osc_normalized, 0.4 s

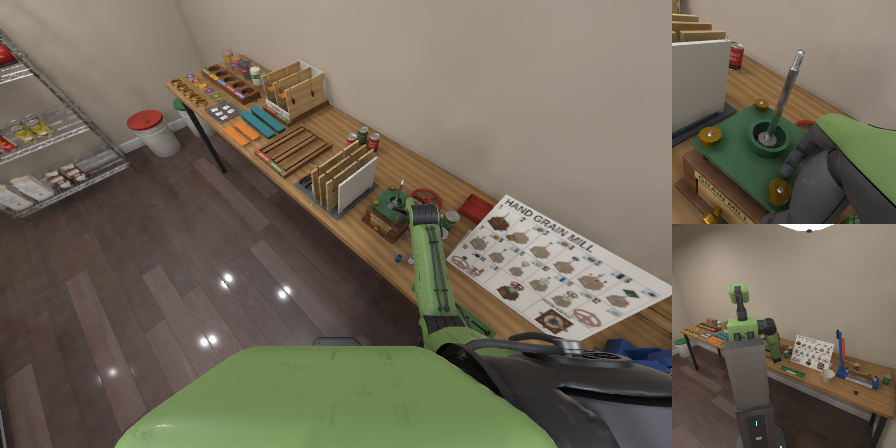R 567 -226 130, 12 20 -97, 86 -51 0, 28, tips 15 16 124, 15 74 127, 7 43 73, -10 40 66. Base. Head 0 58. Camera 119 3 803, 53 0 -85, 0 -100 0

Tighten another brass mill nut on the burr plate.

[0.003, 0.002, 0.063, -0.001, -0.014, -0.004, 0.57, -0.006, 0.054, 0.001, 0.000, -0.008, -0.003, 0.000, 0.000, 0.000, 0.000, 0.000, 0.000, 0.000, 0.000, -0.002, 0.000, 0.000]
